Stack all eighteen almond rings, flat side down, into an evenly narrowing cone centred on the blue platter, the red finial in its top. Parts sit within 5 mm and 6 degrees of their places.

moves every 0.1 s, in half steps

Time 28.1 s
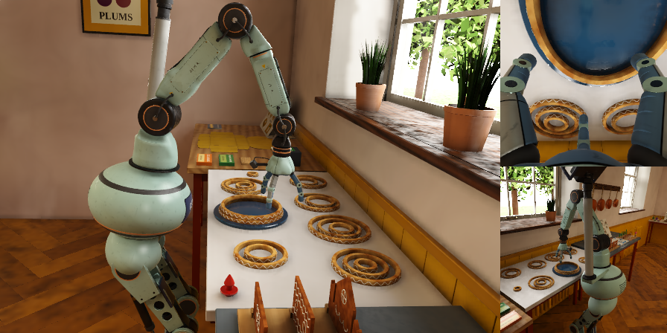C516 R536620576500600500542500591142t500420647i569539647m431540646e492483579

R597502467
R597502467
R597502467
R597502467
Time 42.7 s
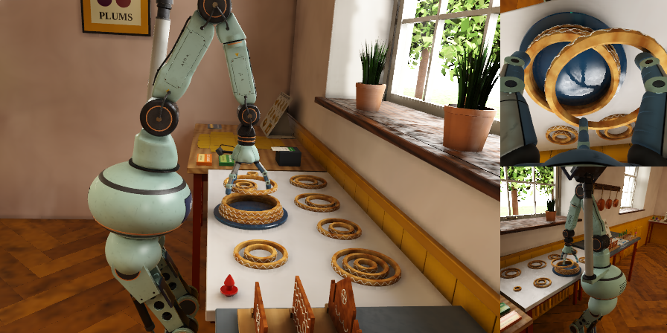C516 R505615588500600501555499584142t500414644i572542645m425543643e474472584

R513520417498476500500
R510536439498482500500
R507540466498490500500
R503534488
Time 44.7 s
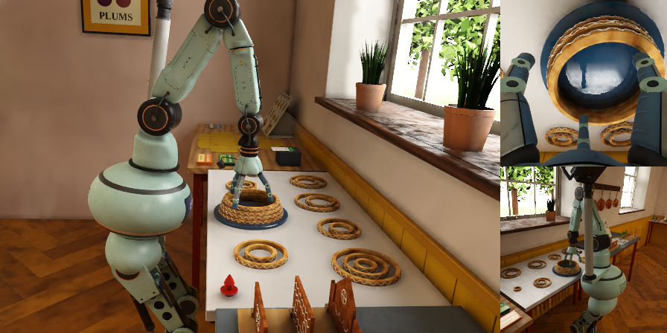C516 R507620574500600500542500591142t500418646i571541647m429541647e480475578

R500474500
hold
hold
hold
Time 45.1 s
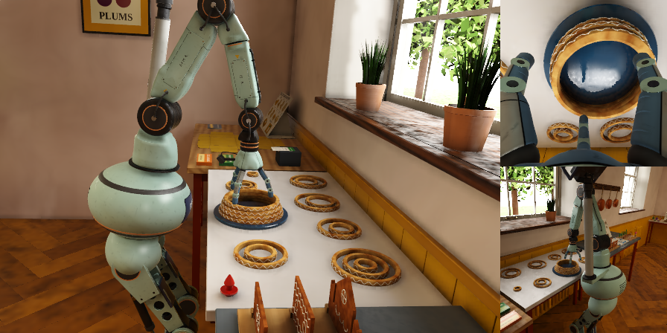C516 R507617574500600500542500591142t500418646i571541647m429541647e476473578

R511486489t500489493i510506493m490505493
R526476476t500476484i521512485m479512485
R548482458t500476483i521512484m479512484
R565494442t500486489
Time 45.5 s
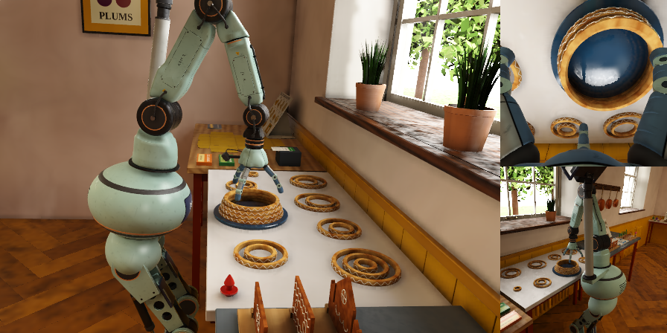C516 R512613569500600500542500591142t500397633i588551635m412551635e475472576

R578502433t500496496i506503495
R581504429
R581502429
R579502429
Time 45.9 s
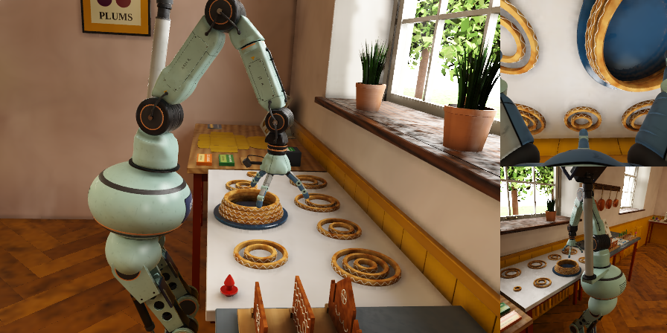C516 R530613554499600500542500591142t500392629i594554630m407554631e485478569

R581504427
R583504427
R581504429
R581506429
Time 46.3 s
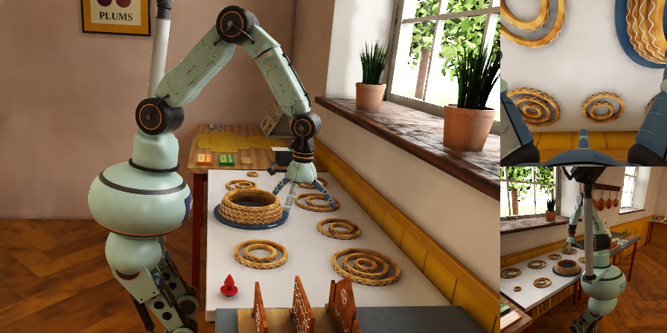C516 R547614538499600500542500591142t500393629i594554630m407554631e494487561

R581510429
R581512429
R581514429
R581514427
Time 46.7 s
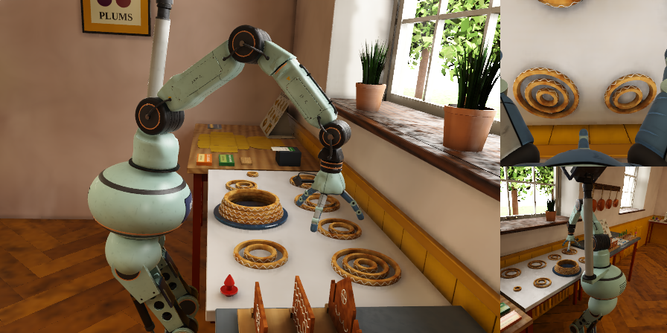C516 R565616522499600500542500591142t500393629i594554630m407554631e504501552

R581514429
R581516429
R579520431
R574526436
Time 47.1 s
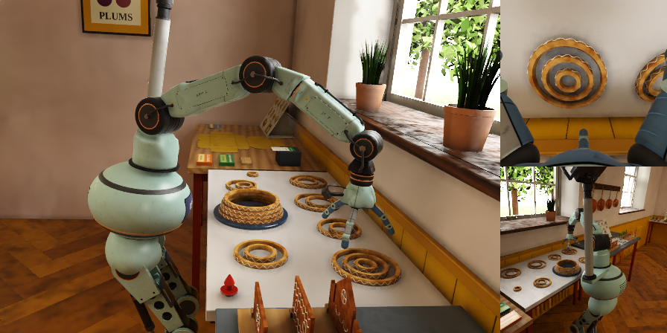C516 R582620507499600500542501591142t500393629i594554630m407554631e513522543

R550536456
R528542476
R513528491
hold
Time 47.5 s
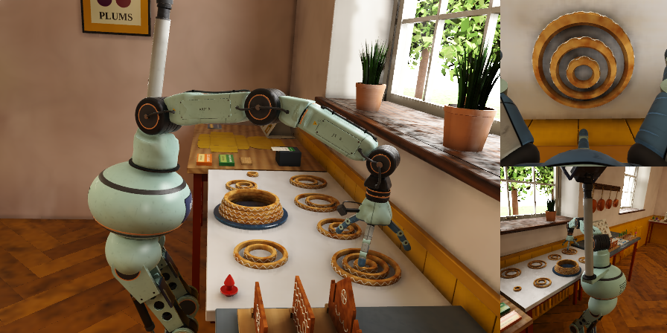C516 R590627500499600500542501591142t500393629i594554630m407554631e516540539

hold
hold
R500516498
R500532498
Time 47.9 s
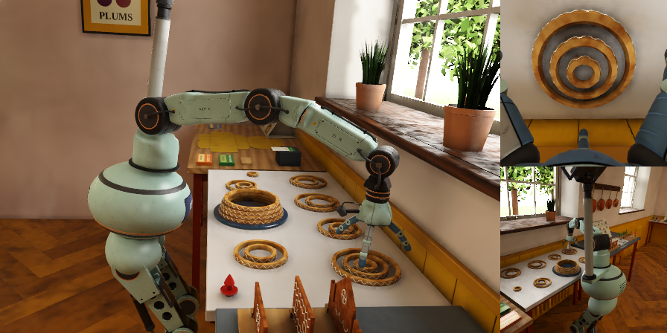C516 R590628500499600499542501591142t500393629i594554630m407554631e516540539

R500542500
R500546500
R498542500
R498530500
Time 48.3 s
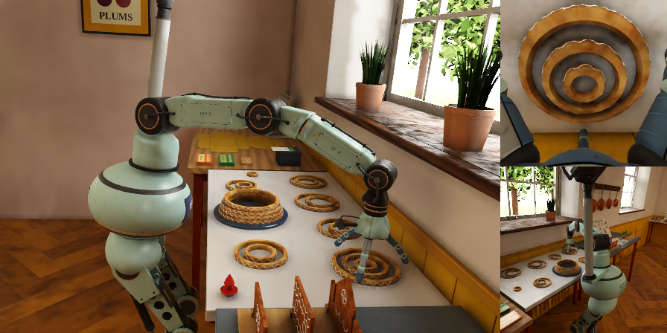C516 R590637500499600500542501591142t500393629i594554630m407554631e517546538

R500514500
hold
hold
R500500500
Rt500505504i495497503m506497504
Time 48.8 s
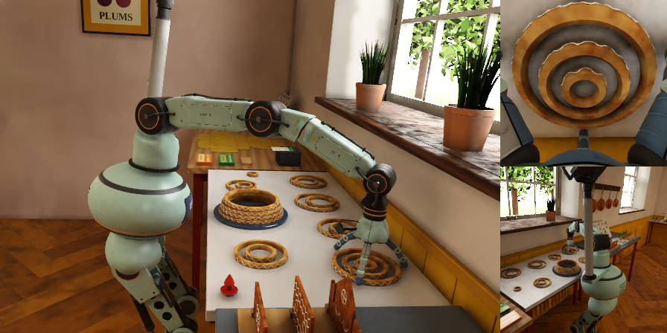C516 R590639500500600499542501591142t500393629i594554630m407553631e517547538

Rt500511509i489494508m511494509
Rt500513510i489494507m511494508
Rt500513509i490495507m509495506
Rt500500499i503502498m507496505
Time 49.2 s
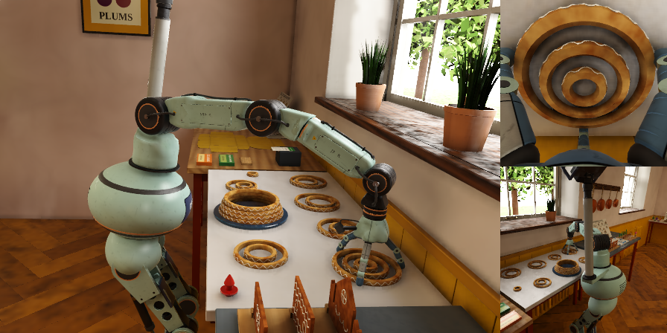C516 R590639500500600499542501591142t500402636i586551635m415549637e517547538

Rt500502501i497497502m505497503
Rt500506503i490493506m510494506
Rt500511506i484490509m515491508
Rt500512506i484490509m517490509
hold
Rm516491508
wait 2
R498484500
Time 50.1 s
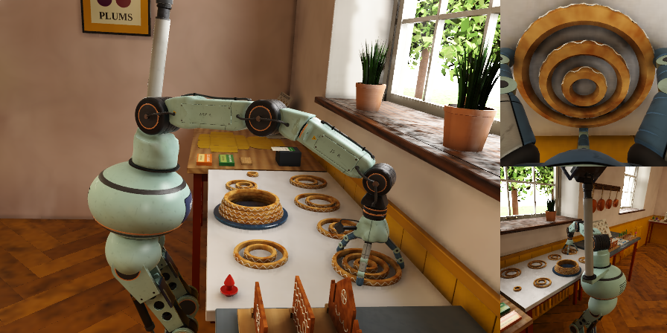C516 R590639500500600500542500591142t500403637i584549637m417548638e517547538

R496462504
R484442519
R467438535500498500500
R449448554
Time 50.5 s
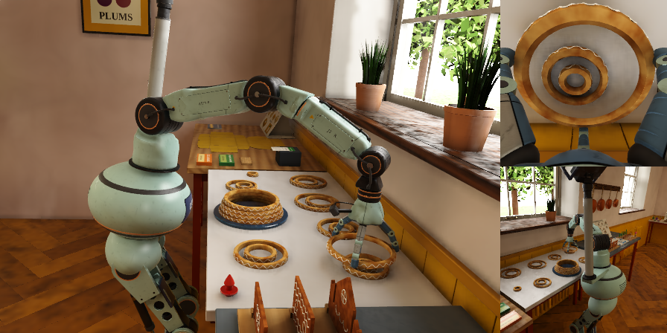C516 R585627505500600499542500591142t500403637i585549637m417548638e515531541

R436464569m514492508
R431472574
R431474576
R431476574
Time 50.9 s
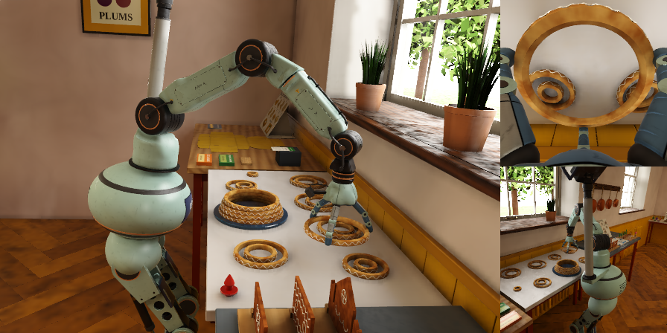C516 R570621521501600499542500591142t500403637i584549637m417548638e508508550

R431476574
R431476574t501512506m514492507
R431478576
R431482574
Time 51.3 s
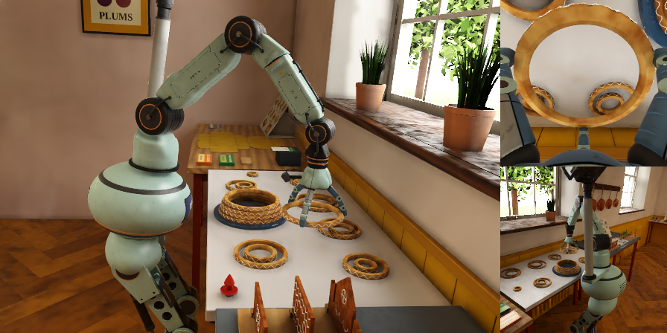C516 R554616538501600499542500591142t500403637i584549637m417548638e499492560

R431486574
R429490576
R429494576
R429498576502500500500
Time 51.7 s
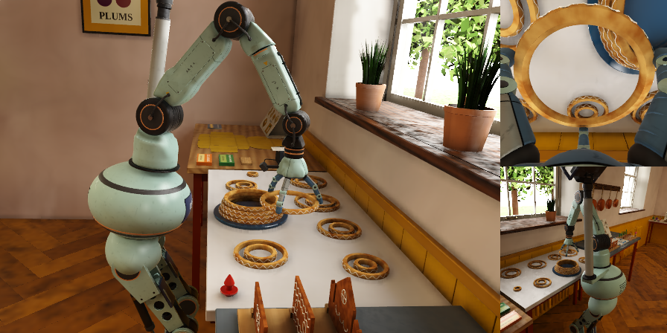C516 R539615554501600499542500591142t500403637i584549637m417548638e490483568

R431500574t501513506i485490508m513493507
R429500576t501513506
R429498576t501512506
R429498576t501512506
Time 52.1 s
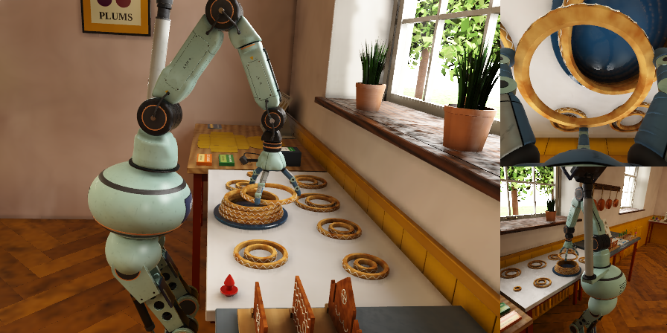C516 R523615571501600500542500591142t500403637i585549636m417548638e483476576

R431502574t501512506
R444518559t502512506
R460536543t502512506m512492507
R478540524t502512506
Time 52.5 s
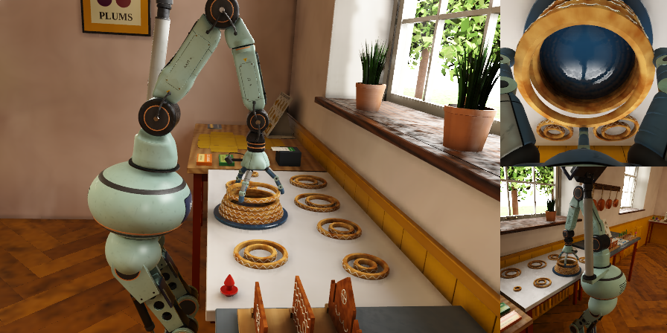C516 R512620583501600500542500591142t500403637i585549637m417548638e481475582

R491534509t502512506
R500518502t502513506
R502506500t502513506
Rt502513506i484489509m512493507
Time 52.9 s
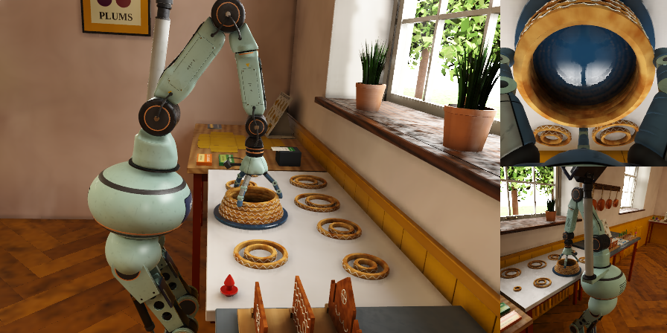C516 R512623583501600500542500591142t500403637i584549636m416548638e485478582

Rt502513506
R500500500t502513506
Rt502513506
Rt502513506
Rt502513506i485489508
R500500500t502513506
Rt502513506
Rt502513506m512493506
Rt502513506
Rt502512506i486490508m511494506
Rt501506503i493495504m505497503
Rt500499500i501500500m499500500
Rt500498498i502501498m498501498
Rt500496496i504502497m496502496
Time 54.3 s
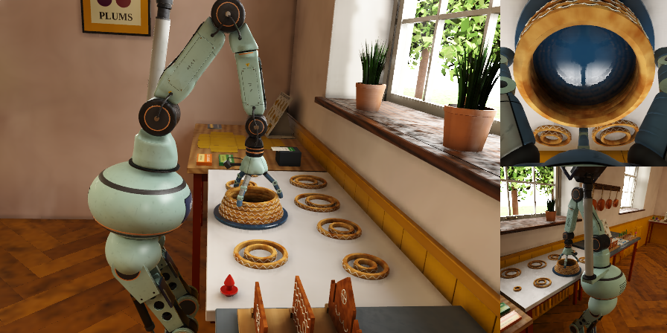C516 R512623583501600500542500591142t500401636i586550635m415549636e485478582

hold
Ri502501499m496502497
hold
Rm498501499
R500488500
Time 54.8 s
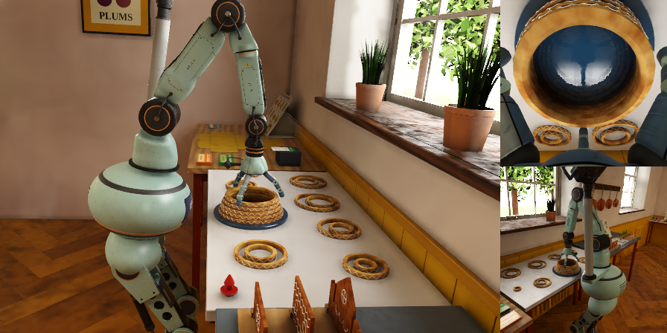C516 R512623583501600500542499591142t500398633i589551633m411551633e485478582

R502472500
R515458507m501500500
R538452520
R561462534
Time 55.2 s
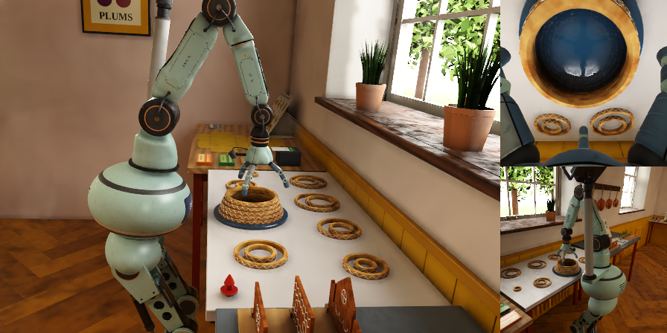C516 R517614586501600500542499591142t500398633i589551634m412551634e478474583

R578484543
R588500546
R588504546
R588506548
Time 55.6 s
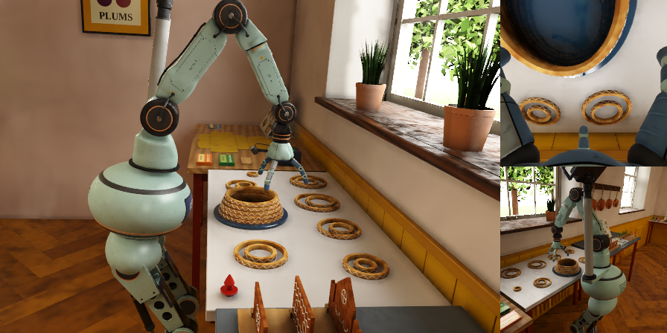C516 R536613596500600500542500591142t500398633i589551634m413551634e485478587

R586506548
R588510548
R588514548
R586516546
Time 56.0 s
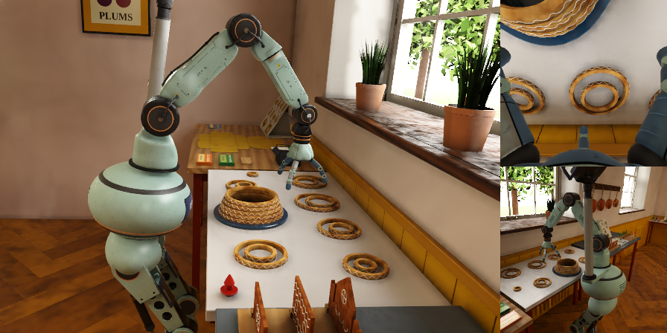C516 R555615607500600500542500591142t500398633i589551634m413551634e496488592

R586520546
R582526544
R577532541
R557538531
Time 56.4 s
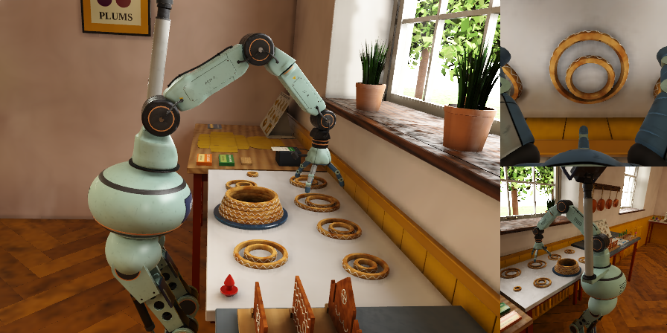C516 R572621616500600500542500591142t500398633i589551634m413551634e507501598

R532542519
R515534509
hold
hold
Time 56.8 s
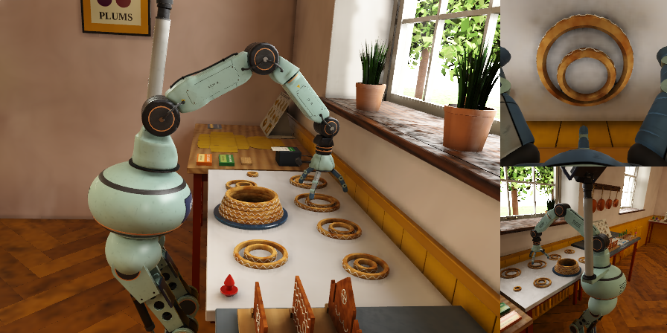C516 R575627618500600500542500591142t500398633i589551634m413551634e512508600

hold
hold
R500514500
R498530502
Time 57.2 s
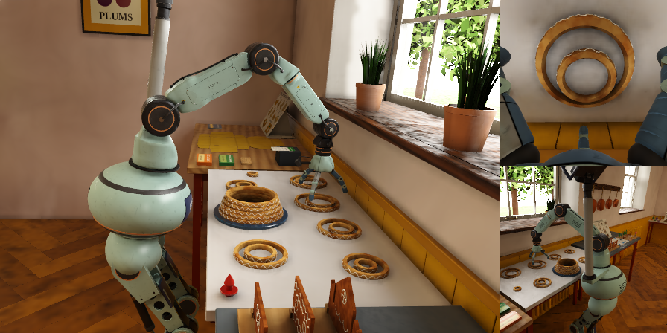C516 R575629618501600500542499591142t500398633i589551634m413551634e512508600

R498542504
R498544502
R498538500
R500526500
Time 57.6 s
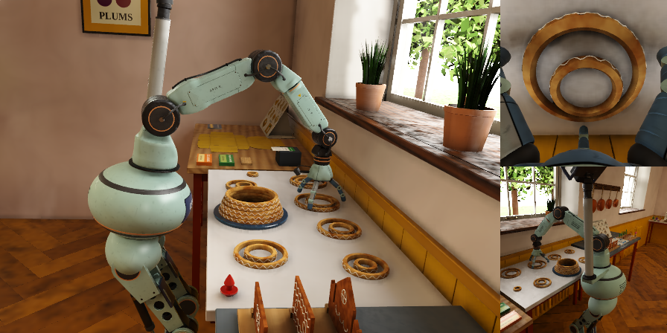C516 R575637619501600500542499591142t500398633i589551634m413551634e515514601

R500514500
hold
hold
Rt500504504i495497503m506497505
Rt500510509i490494508m511494509
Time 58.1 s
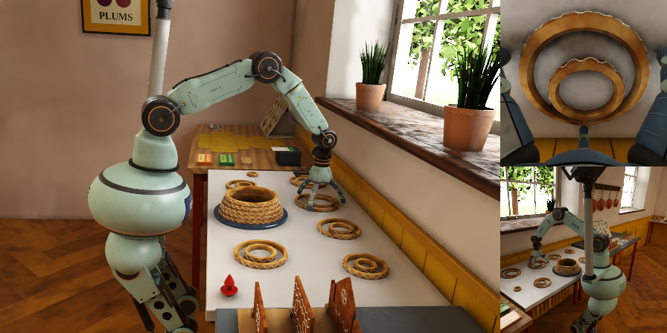C516 R575638619501600500542499591142t500399634i588551634m413550635e515515601

Rt500511508i490494507
Rt500513508i489494508m511493508
Rt500505503i499499500m505497503
Rt500504501i494496503m507496503
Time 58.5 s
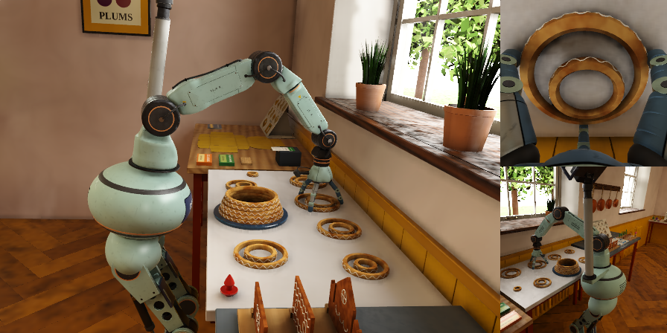C516 R575638618501600500542499591142t500407641i581547639m420547641e515515601

Rt500508503i489493506m512493506
Rt500511504i484491507m516490507
Ri485491507
R500504500
Rm515492507
Rt500511505
hold
R500500500
R498484500
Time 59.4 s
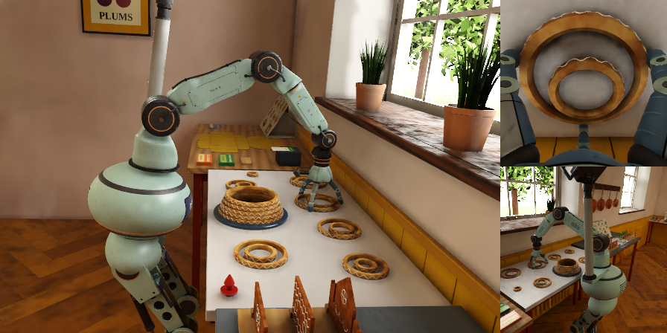C516 R575638619501600501542499591142t500407640i580546640m421546641e515515601

R496464498
R489440493
R473426486
R454424474
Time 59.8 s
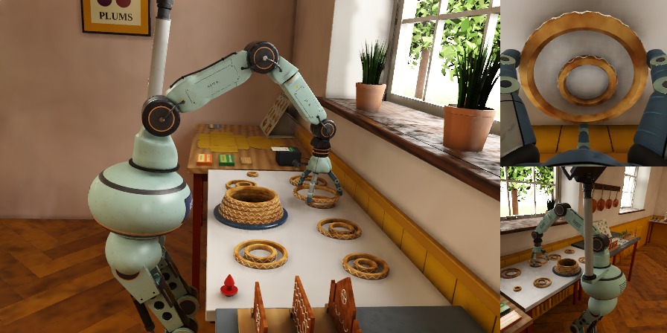C516 R572627617501600501542499591142t500407640i580546640m421546641e510505599

R439432464
R427444459
R420452457
R416464454
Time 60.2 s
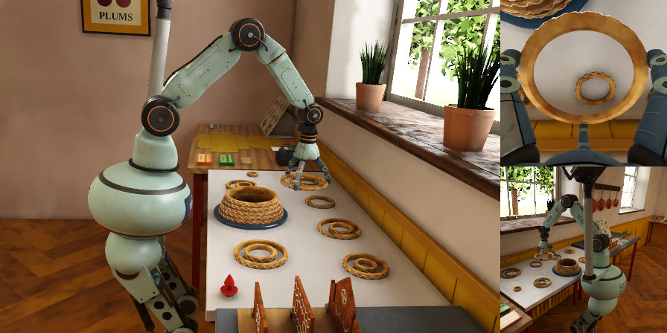C516 R557614608502600501542499591142t500407640i580546640m421546641e497489593

R414476452
R412488452
R412496452
R410500452
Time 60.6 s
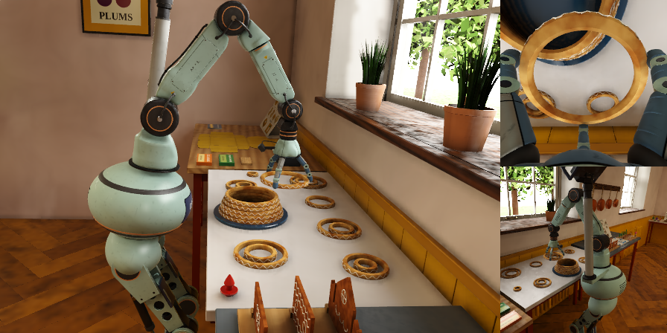C516 R538611598501600501542499591142t500407640i580546640m421546641e486479588

R410500452498500502500
R412498452m514493506
R414502452
R431518462
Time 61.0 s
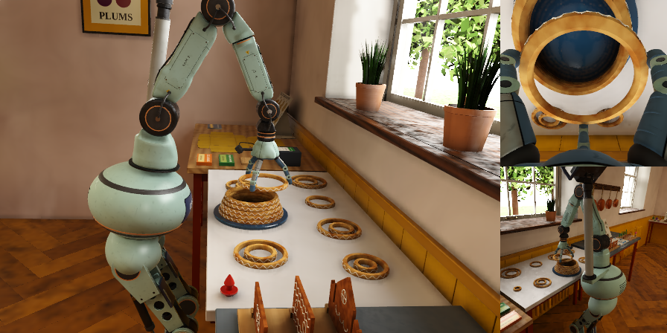C516 R519611587501600500542499591142t500407640i580546640m421546641e476472583

R450536471
R473540486
R490532495
R498518500500500502500
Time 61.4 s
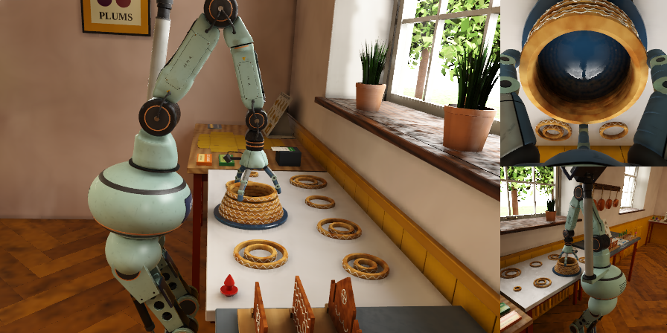C516 R512619583501600500542500591142t500407640i580546640m421546641e480475582

R500506500
hold
hold
R500500500500500500500
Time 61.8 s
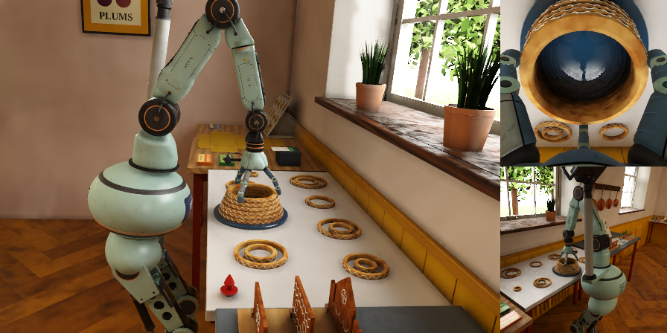C516 R512619583501600500542499591142t500408640i580546640m421546641e481475582

hold
hold
hold
R500500500
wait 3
Rt500508504i490494506m510495505
Rt500502501i497498502m503499502
Rt500499499i501501499m499501499
Rt500497497i503502497m497501497
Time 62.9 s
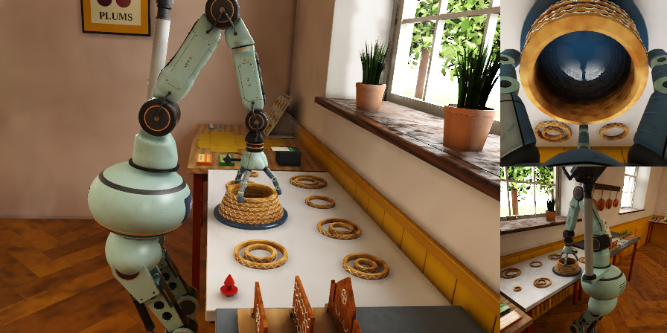C516 R512619583501600500542499591142t500406639i582547639m420547640e481475582

Rt500497497m497501497
Rm498501498
R500496500t500498499m498502498
R502478502m498501499
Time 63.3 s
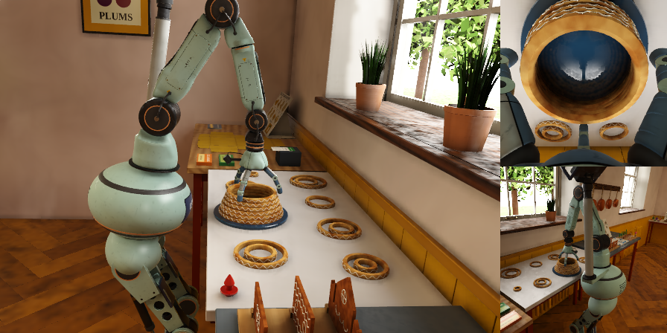C516 R512619583501600500542499591142t500404637i584549637m417548638e480475582

R507460509
R521452530
R537456556498500502500
R551476577
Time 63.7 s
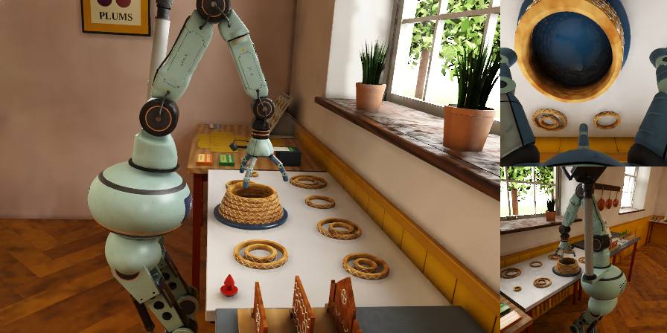C516 R517609592500600499542501591142t500403637i584549637m416549637e473471584

R558496588
R560504590
R558504590
R560504592
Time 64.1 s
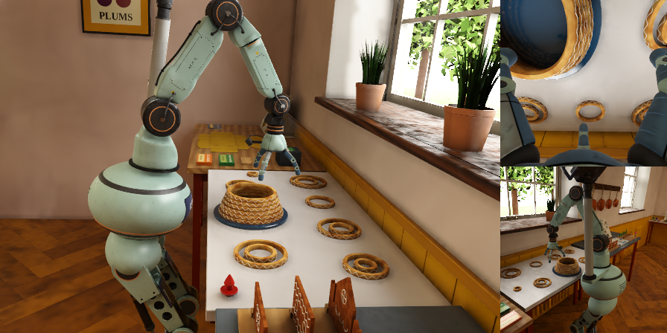C516 R530609612500600499542501591142t500403637i584549637m416549637e481476593

R560504590
R560506590
R558510590
R560514592
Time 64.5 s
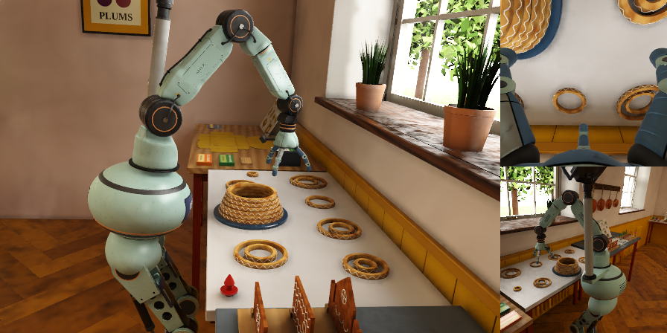C516 R543610632499600499542501591142t500403637i584549637m416549637e489484602

R560516592
R560518588
R560518588
R558520590
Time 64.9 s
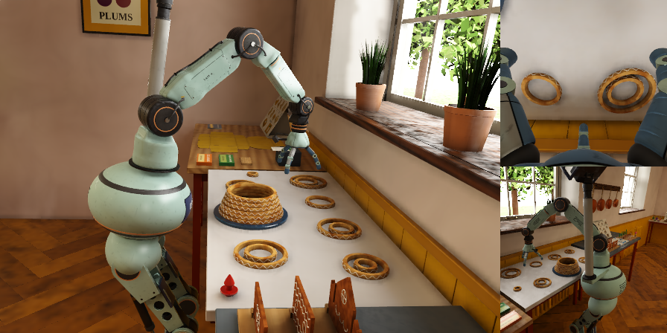C516 R556614651499600499542501591142t500403637i584549637m416549637e498496613

R560520592
R560520590
R558522588
R557526583
